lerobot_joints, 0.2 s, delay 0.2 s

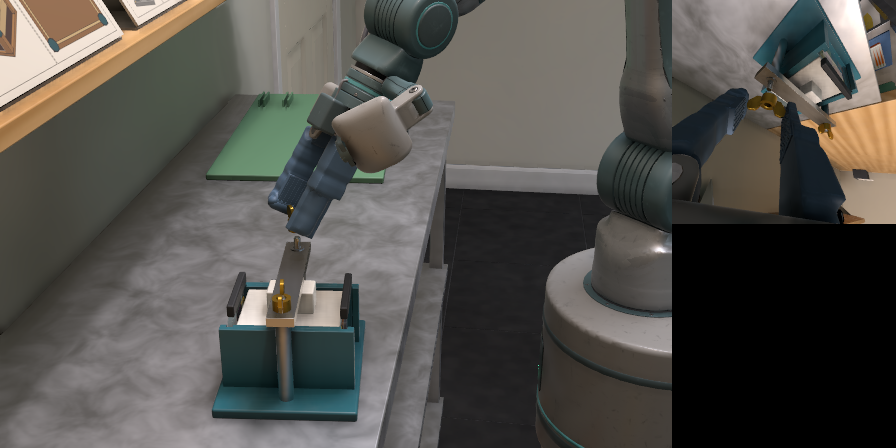R joints -59 5 108 -8 34 13, 337 483 161, 34 42 -84, -78 62 0, 44. Torso joints 16. Base. Camera -118 1296 574, 41 -81 -41, -90 -44 -2
{"j1.pos": -59.5, "j2.pos": 5.4, "j3.pos": 107.9, "j4.pos": -7.5, "j5.pos": 34.4, "j6.pos": 12.8, "grip.pos": 49, "t1.pos": 16.2, "forward.pos": 0.0, "left.pos": 0.0, "turn_left.pos": 0.0}

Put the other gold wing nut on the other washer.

{"j1.pos": -59.5, "j2.pos": 5.9, "j3.pos": 108.3, "j4.pos": -8.0, "j5.pos": 33.8, "j6.pos": 12.5, "grip.pos": 38, "t1.pos": 16.2, "forward.pos": 0.0, "left.pos": 0.0, "turn_left.pos": 0.0}
